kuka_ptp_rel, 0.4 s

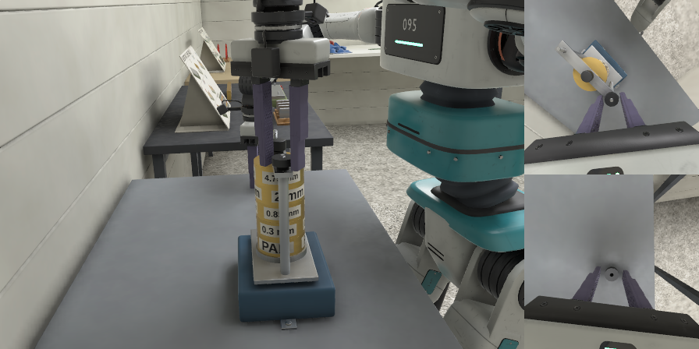R joints 88 77 -114 115 -101 67 -114, 360 -376 17, 0 0 -100, -44 -90 0, 52. L joints 109 43 -94 103 106 -96 105, 440 188 257, 0 0 -100, -70 71 1, 40. Torso joints 361. Base. Camera 612 837 473, -20 -92 -34, -97 23 -4

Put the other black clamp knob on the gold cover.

L: PTP_REL {A1 0.02, A2 0.00, A3 -0.01, A4 -0.03, A5 -0.01, A6 -0.03, A7 0.20}
L: GRIP(0.0)
